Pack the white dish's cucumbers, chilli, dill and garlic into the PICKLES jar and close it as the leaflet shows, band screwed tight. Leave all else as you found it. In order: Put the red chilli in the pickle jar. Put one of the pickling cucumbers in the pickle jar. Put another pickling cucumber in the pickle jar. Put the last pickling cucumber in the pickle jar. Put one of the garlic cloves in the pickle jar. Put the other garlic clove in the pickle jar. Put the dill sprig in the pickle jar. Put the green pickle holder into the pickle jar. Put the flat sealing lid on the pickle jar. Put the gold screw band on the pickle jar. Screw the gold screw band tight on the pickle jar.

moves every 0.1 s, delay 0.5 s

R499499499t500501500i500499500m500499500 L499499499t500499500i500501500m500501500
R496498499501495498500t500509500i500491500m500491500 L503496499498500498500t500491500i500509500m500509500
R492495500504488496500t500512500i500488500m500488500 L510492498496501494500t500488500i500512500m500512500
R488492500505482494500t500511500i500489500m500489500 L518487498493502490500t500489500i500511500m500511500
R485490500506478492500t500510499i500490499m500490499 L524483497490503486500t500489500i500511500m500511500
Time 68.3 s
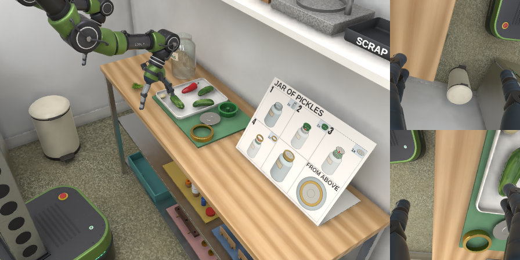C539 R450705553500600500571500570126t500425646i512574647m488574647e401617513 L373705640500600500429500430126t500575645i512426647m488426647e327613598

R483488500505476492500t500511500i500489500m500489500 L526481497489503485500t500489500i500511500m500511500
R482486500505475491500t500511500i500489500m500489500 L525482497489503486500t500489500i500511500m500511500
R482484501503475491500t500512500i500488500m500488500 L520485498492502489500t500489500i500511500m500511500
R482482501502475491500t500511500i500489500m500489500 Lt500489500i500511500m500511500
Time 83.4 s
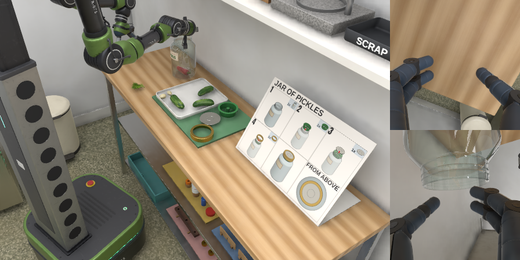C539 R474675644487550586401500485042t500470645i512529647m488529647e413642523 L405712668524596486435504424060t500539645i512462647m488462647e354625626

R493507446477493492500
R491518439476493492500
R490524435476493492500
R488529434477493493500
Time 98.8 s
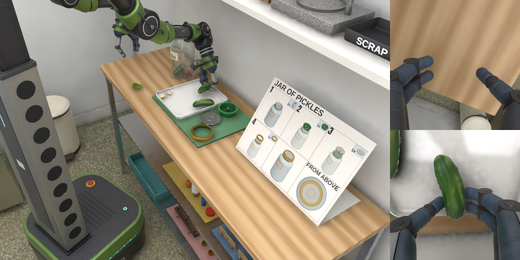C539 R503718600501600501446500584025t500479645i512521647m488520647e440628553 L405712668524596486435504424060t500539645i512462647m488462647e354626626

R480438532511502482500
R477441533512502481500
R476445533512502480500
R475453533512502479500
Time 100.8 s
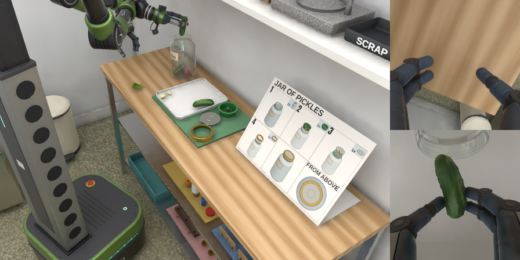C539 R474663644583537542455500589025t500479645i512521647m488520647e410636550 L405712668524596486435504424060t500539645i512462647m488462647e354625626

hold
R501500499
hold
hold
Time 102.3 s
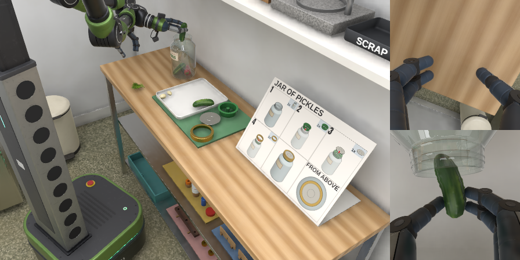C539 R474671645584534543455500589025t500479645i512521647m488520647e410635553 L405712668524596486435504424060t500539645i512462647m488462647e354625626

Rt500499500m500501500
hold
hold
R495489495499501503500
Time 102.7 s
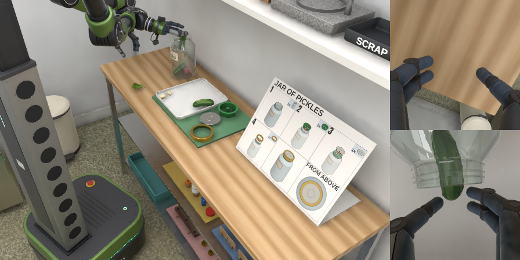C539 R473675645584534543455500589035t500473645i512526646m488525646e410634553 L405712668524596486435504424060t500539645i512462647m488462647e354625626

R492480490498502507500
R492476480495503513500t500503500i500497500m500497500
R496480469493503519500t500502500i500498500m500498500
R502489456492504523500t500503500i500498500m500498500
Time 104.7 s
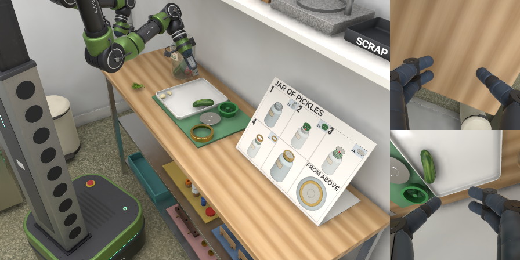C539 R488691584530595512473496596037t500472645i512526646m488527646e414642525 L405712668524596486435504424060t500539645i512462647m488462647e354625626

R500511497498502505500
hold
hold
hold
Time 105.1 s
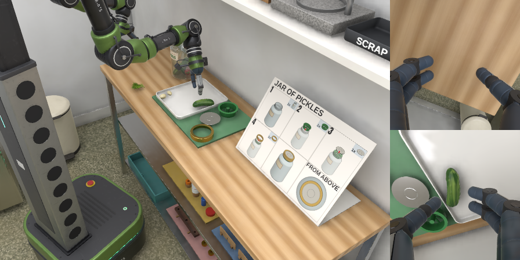C539 R492706572506600503478499598037t500472645i512526646m488526646e421641528 L405712668524596486435504424060t500539645i512462647m488462647e354625626

hold
hold
hold
hold
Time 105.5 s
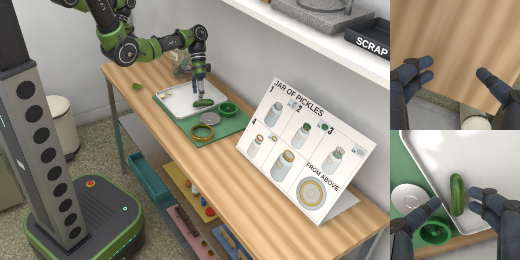C539 R492711571500600500480500598037t500472645i512526646m488526646e425639531 L405712668524596486435504424060t500539645i512462647m488462647e354625626

R499499500
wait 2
R498509501500496500500t500502500i500499500m500498500
R497519503500493500500t500506498i500496499m500496499
R497527502500493500500t500501500i500499500m500499500
R498529502m500501500
R499525500
R499519500
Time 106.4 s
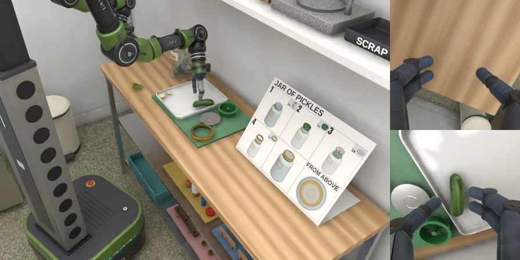C539 R492711571500600500480500598037t500472645i512526646m488526646e426639531 L405712668524596486435504424060t500539645i512462647m488462647e354625626

R499512499i500501500
hold
hold
Rt500504500i500496500m500496500
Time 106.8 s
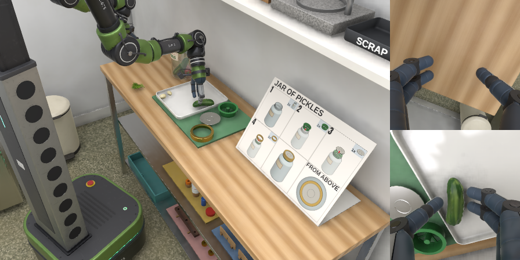C539 R492717572500600500474500597033t500474645i512525646m488525646e426639532 L405712668524596486435504424060t500539645i512462647m488462647e354625626

Rt500512500i500488500m500489500
Rt500512500m500489500
Rt500511500i500489500m500489500
Rt500505498i500497499m500496499
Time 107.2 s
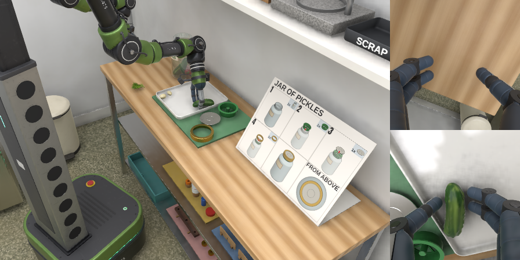C539 R492723572500600500473500596035t500473645i512525646m488526646e427639533 L405712668524596486435504424060t500539645i512462647m488462647e354625626

Rt500510496i500493497m500492497
Rt500514495i500490497m500489497
Ri500490497m500489497
hold
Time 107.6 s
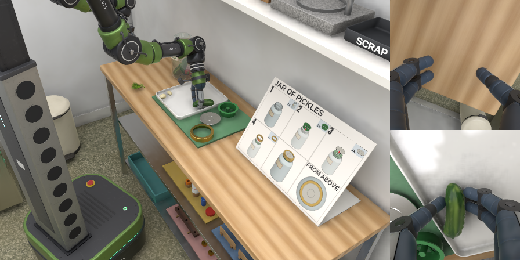C539 R492723572500600500473500596023t500479646i512519647m488521647e427639533 L405712668524596486435504424060t500539645i512462647m488462647e354625626

hold
R499489499
R500480499501501500500
R501472499503506498500
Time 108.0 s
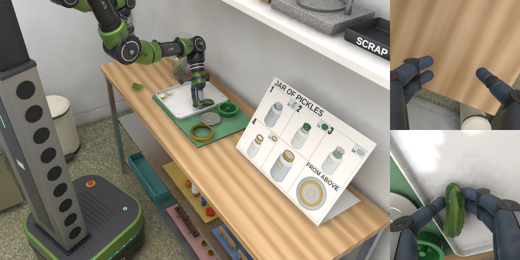C539 R492723572500600500473500596022t500480646i512519647m488520647e427639533 L405712668524596486435504424060t500539645i512462647m488462647e354625626

R503471498507513496500
R507473496510518494500
R512473496512521493500
R517474495513521494500
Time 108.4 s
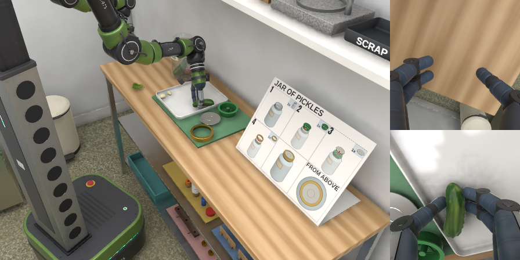C539 R492723572500600500473500596021t500481646i512519647m488520647e427639533 L405712668524596486435504424060t500539645i512462647m488462647e354625626

R521473496513521494500
R522474497514521495500
R522473499515521496500
R519472502517520497500
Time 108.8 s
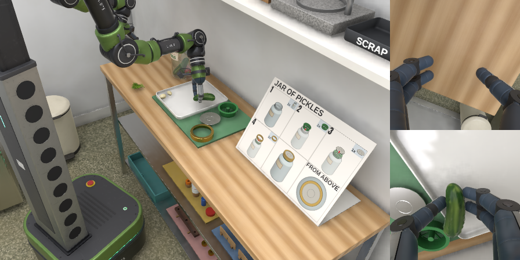C539 R493714572504600506483495598021t500481646i512519647m488520648e424640530 L405712668524596486435504424060t500539645i512462647m488462647e354625626

R516471505518519498500
R511470510518518499500
R504469514519518500500
R496469520519517502500
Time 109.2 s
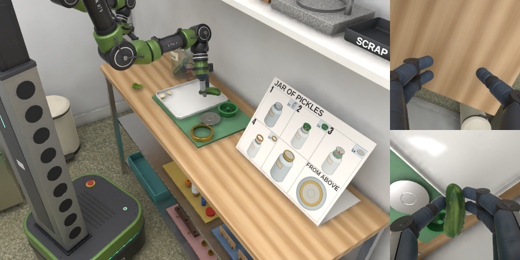C539 R499706571513598518505481598021t500481646i512519647m488520648e424640527 L405712668524596486435504424060t500539645i512462647m488462647e354625626

R489468525520516504500
R481467530521515506500
R473467535521514507500
R465467539521513508500
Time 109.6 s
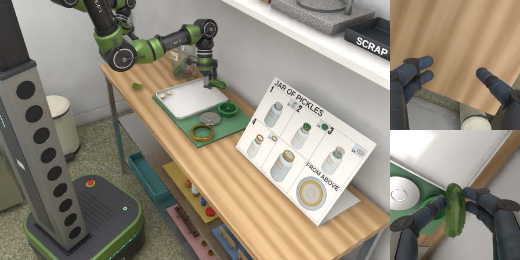C539 R505697573520593532525463590021t500481646i512518647m488520648e425641525 L405712668524596486435504424060t500539645i512462647m488462647e354625626

R459467543521512510500
R456468546521510511500
R454469548520508512500
R453470550520507513500
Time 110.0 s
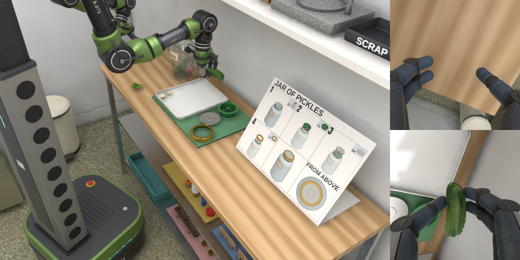C539 R503687581525585547542447574021t500481646i512518647m488520648e423641524 L405712668524596486435504424060t500539645i512462647m488462647e354625626

R453472551519505515500
R456473552519504517500
R461475553518501518500
R469477552517499519500
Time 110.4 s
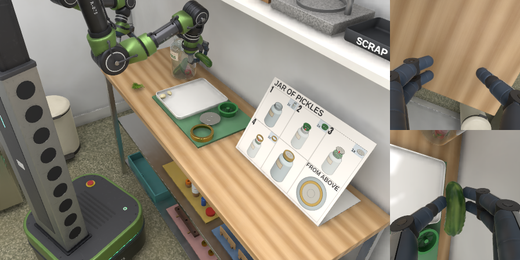C539 R492677594524575561557438554021t500481646i512518647m488520648e418642522 L405712668524596486435504424060t500539645i512462647m488462647e354625626

R478481549516497521500
R489486543515496522500
R498490538514494522500
R507494532512493522500
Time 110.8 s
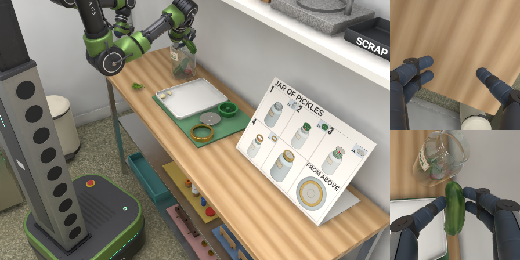C539 R477668610519565574569438537021t500481646i512518647m488520648e415642521 L405712668524596486435504424060t500539645i512462647m488462647e354625626

R512497527511492523500
R515500523510492523500
R516502521510493523500
R515504518510494523500
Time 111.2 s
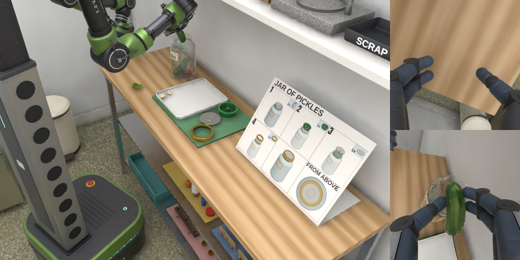C539 R468662626504554584581449528021t500481646i512518647m488520648e419641526 L405712668524596486435504424060t500539645i512462647m488462647e354625626

R513505517510495524500
R509505516509496524500
R506505515509497523500
R502503510506498516500
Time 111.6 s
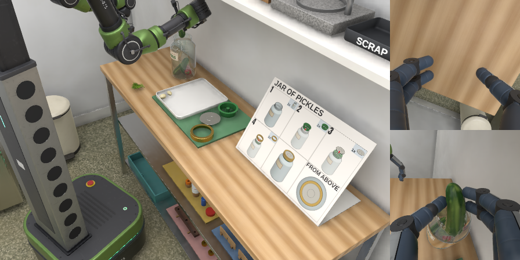C539 R471660636485542589590467530021t500481646i512518647m488520648e430638534 L405712668524596486435504424060t500539645i512462647m488462647e354625626

hold
R499500501
hold
hold
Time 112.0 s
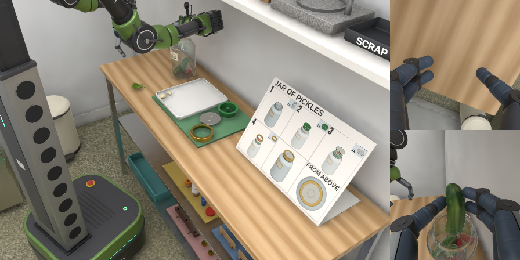C539 R474662642472529591593485533021t500481646i512518647m488520648e441632543 L405712668524596486435504424060t500539645i512462647m488462647e354625626

R499499499500500500500
R499501500
R499509500
R499518500
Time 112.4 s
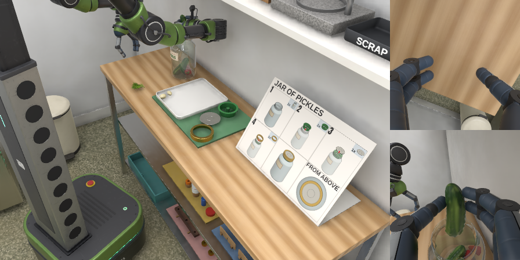C539 R475663645465518592594500535021t500481646i512518647m488520648e447627547 L405712668524596486435504424060t500539645i512462647m488462647e354626626

R499526499
R499529499
R499525499
R499519499500500500500t500512496
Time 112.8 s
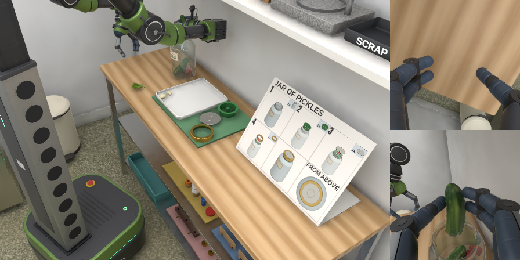C539 R475663645465518592594500535021t500481646i512518647m488520648e447627547 L405712668524596486435504424060t500539645i512462647m488462647e354625626

Rt500507497i500495498m500493497
Rt500498499i500503499m500501499
Rt500492499i500508499m500506499
Rt500492499i500509499m500506499
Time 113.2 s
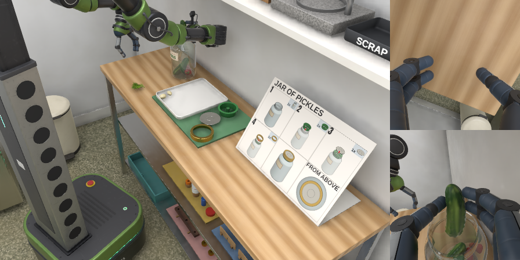C539 R475670645465517592594500535021t500481646i512518647m488520648e450625550 L405712668524596486435504424060t500539645i512462647m488462647e354625626

Rt500492500i500507500m500506499
Rt500497500m500503500
Rm500501500
hold
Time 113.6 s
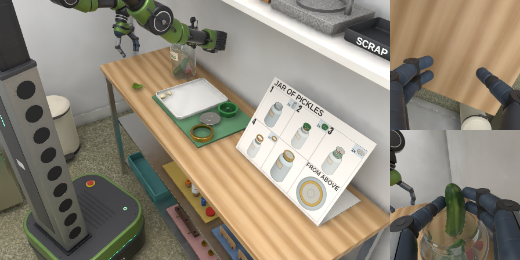C539 R476675645465517592594500535023t500480646i512519647m488521647e454621553 L405712668524596486435504424060t500539645i512462647m488462647e354626626

hold
hold
R498499498
R497498497
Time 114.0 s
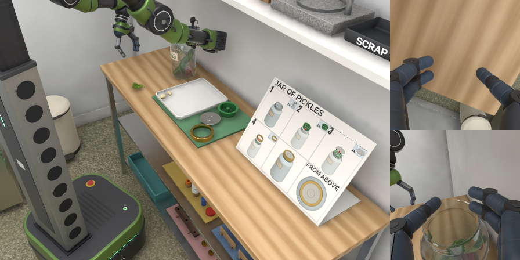C539 R475675645465517592594500535038t500471645i512527646m488527646e454621553 L405712668524596486435504424060t500539645i512462647m488462647e354626626

hold
hold
hold
hold
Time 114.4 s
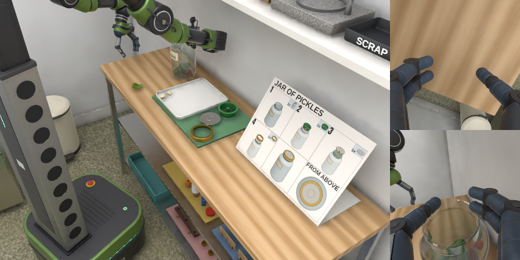C539 R475675645465517592594500535038t500472645i512527646m488527646e454621553 L405712668524596486435504424060t500539645i512462647m488462647e354626626

hold
R500490494497501500500
R501483489494503501500t500504500i500497500m500496500
R500479482489506502500t500502500i500499500m500498500
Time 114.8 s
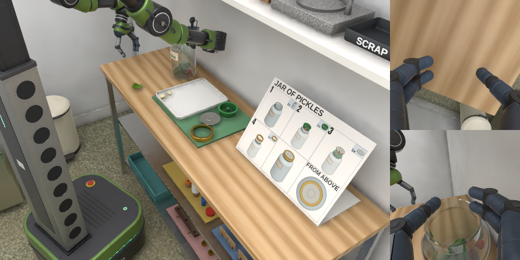C539 R475675645465517592594500535038t500472645i512527646m488527646e453622552 L405712668524596486435504424060t500539645i512462647m488462647e354626626

R498479477484509503500t500506499i500496499m500496499
R494484473481512503500t500501500i500500501m500500501
R491490471479513503500t500503500i500498500m500498500
R488497469479513503500t500500501i500498501
R486503467479513504500t500502500i500498500
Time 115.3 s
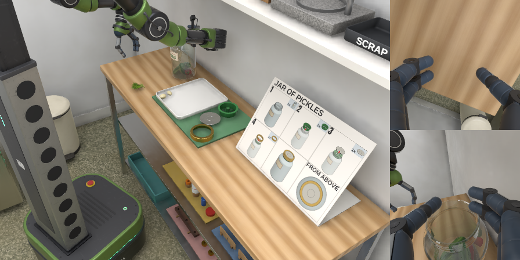C539 R476672643467521592594502534035t500473645i512526646m488526646e450625549 L405712668524596486435504424060t500539645i512462647m488462647e354626626

R484508465479514504500t500499500m500499500
R482512464479514503500
R480516463478514503500t500499500
R478519462478513503500
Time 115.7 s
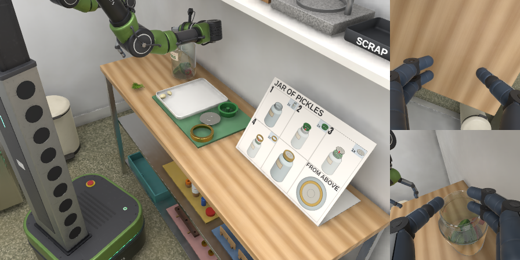C539 R475668635477539589597510521031t500476645i512525647m488524647e438634538 L405712668524596486435504424060t500539645i512462647m488462647e354625626

R478522462479513504500
R477524462479513504500
R477526463479514503500
R477527464478514503500
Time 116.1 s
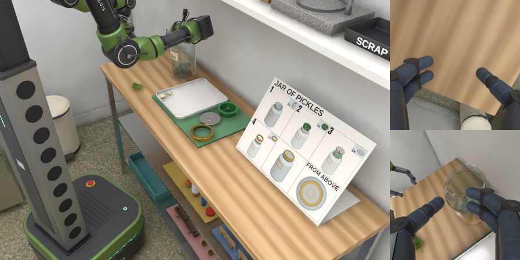C539 R470672624488558580599516503030t500476645i512523647m488523646e427640529 L405712668524596486435504424060t500539645i512462647m488462647e354625626

R478529465478514503500
R479530467478514504500
R480531469479514504500
R481532471479513504500
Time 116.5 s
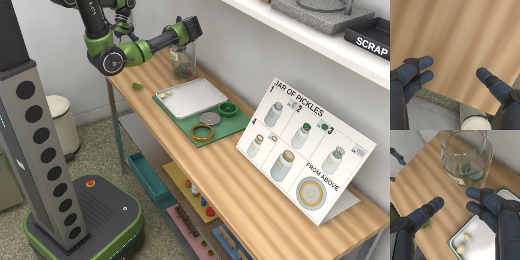C539 R464679612496575566597518485030t500476645i512523647m488523647e416642521 L405712668524596486435504424060t500539645i512462647m488462647e354625626

R483534474479513504500
R485535477478513504500
R488537482478514504500
R490537486479513504500
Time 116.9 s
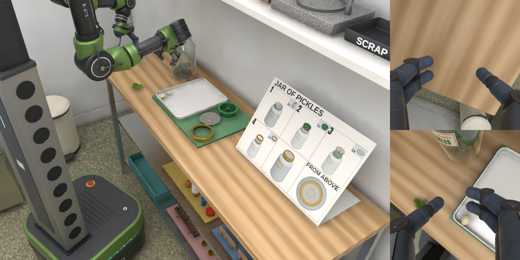C539 R458689601502589546593516466030t500476645i512523647m488523647e407643515 L405712668524596486435504424060t500539645i512462647m488462647e354625626

R493535490481512504500
R496530494484510503500
R498520497489506502500
hold
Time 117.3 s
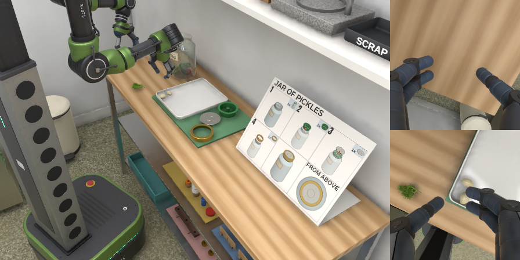C539 R453700593503597524586510450030t500476645i512523647m488523647e403643511 L405712668524596486435504424060t500539645i512462647m488462647e354625626

hold
hold
hold
hold
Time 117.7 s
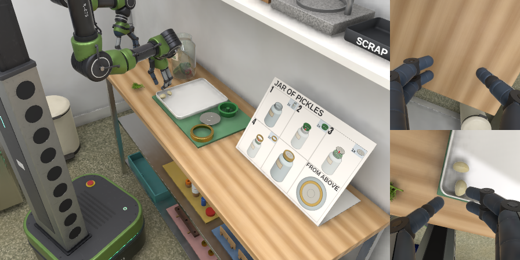C539 R451711589501600503579501438030t500476645i512523647m488523647e406643513 L405712668524596486435504424060t500539645i512462647m488462647e354625626

hold
hold
R500501500
hold
hold
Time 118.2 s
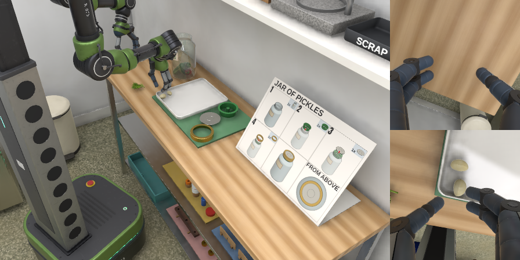C539 R451713589500600500578500437030t500476645i512523647m488523647e407643514 L405712668524596486435504424060t500539645i512462647m488462647e354625626

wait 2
R500509500500504500500
R501519500500508500500
R504527497500508500500
R507527494500506500500
R507523493
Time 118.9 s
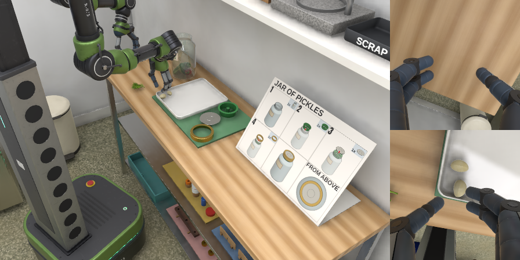C539 R451713589500600500578500437030t500476645i512523647m488523647e407643515 L405712668524596486435504424060t500539645i512462647m488462647e354625626

R506517494
hold
R502504497
hold
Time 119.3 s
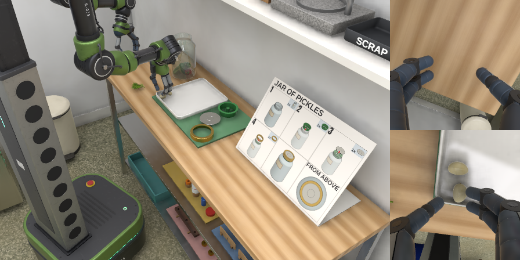C539 R451719589500600499574500432030t500476645i512523647m488523647e407643515 L405712668524596486435504424060t500539645i512462647m488462647e354625626

R500503498t500504500i500497500m500496500
R500503498500500500500i500496500m500496500
Rm500496500
Rt500504500i500496500m500496500
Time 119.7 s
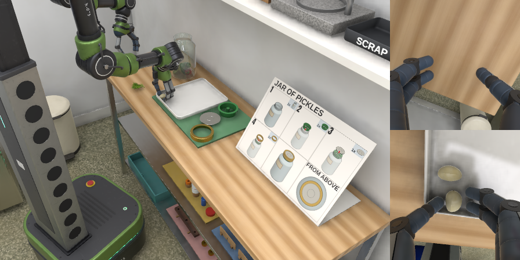C539 R453723587500600500572500431030t500476645i512522646m488523646e408643516 L405712668524596486435504424060t500539645i512462647m488462647e354625626

Rt500504500i500496500m500496500
Rt500504500i500496500m500496500
Rt500504500i500496500m500496500
Rt500504500i500496500m500496500
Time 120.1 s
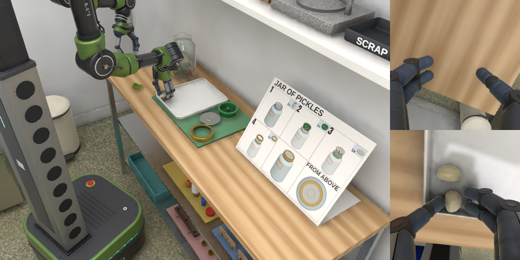C539 R454724587500600500572500431025t500477645i512520646m488520646e408643516 L405712668524596486435504424060t500539645i512462647m488462647e354625626

Rt500499500i500496500m500496500
Rt500501500i500501500m500499500
Rt500506498i500497499m500497499
Rt500512495i500493497m500493497
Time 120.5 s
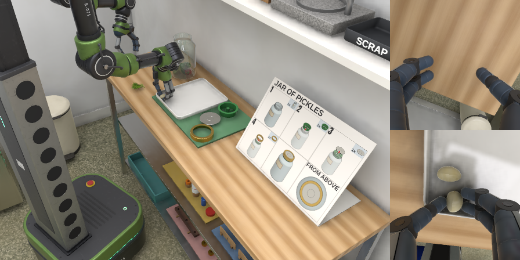C539 R454724587500600501572501431019t500480645i512516646m488516646e408643516 L405712668524596486435504424060t500539645i512462647m488462647e354625626

Rt500516494i500490496m500490496
Rt500514495
hold
Rt500512496
hold
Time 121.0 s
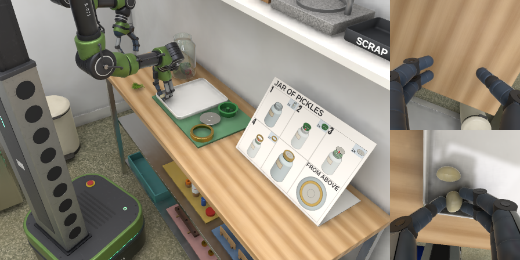C539 R454723587500600500572500431017t500480645i512514646m488514646e408643516 L405712668524596486435504424060t500539645i512462647m488462647e354625626

hold
R498492499
R499481500
R502464507504496498500
R506451516508492495500
R510446527511489494500
R513445536512488493500
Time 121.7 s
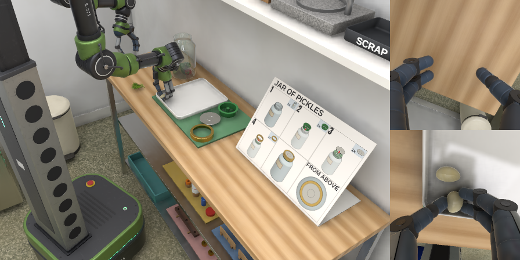C539 R454724587500600500572500431014t500483644i512514646m488514646e408643516 L405712668524596486435504424060t500539645i512462647m488462647e354625626

R516446543512488494500
R518446545511489494500
R519445545511489494500
R518444544511489494500
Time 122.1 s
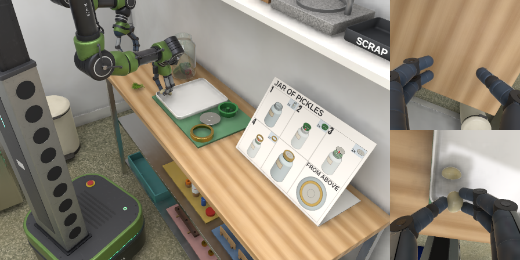C539 R454715589502600503574501433014t500483644i512514646m488514646e407643515 L405712668524596486435504424060t500539645i512462647m488462647e354625626

R517444544512488494500
R517445544512488493500
R518452549513487493500
R520461553513486493500
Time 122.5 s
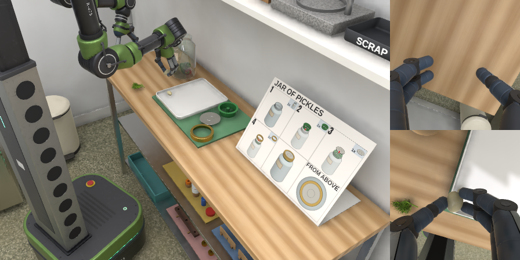C539 R459698602507598516582503443014t500483644i512514646m488514646e411643519 L405712668524596486435504424060t500539645i512462647m488462647e354625626

R521477556512487493500
R520490555510488493500
R517500547508491494500
R513504536506494496500
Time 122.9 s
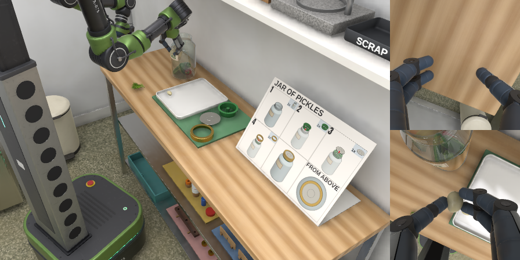C539 R465681616511595530589504455014t500483644i512514646m488514646e418641527 L405712668524596486435504424060t500539645i512462647m488462647e354625626

R508504522
R503502510502498499500
hold
hold
